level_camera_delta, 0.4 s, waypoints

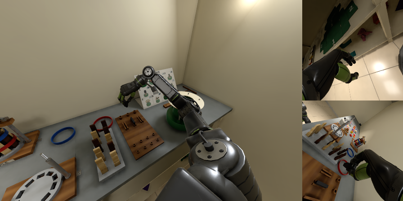R -153 356 491, -33 93 12, -81 -22 -54, 6, tips 15 37 124, 23 59 125, 5 58 125, -10 42 56, -22 42 51. L -368 927 -186, -5 97 -23, 68 -14 -72, 30, tips 15 -24 124, 23 -69 125, 6 -69 125, -10 -40 66, -21 -39 59. Base. Head -46 35. Camera 1439, 0 57 82, 100 0 0

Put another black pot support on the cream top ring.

R590450530495522508494t503524489i499487495m500487493r501499500l501500500 L500500500500500500501t500500500i500500500m500500500r500500500l500500500 B499500500 E502500
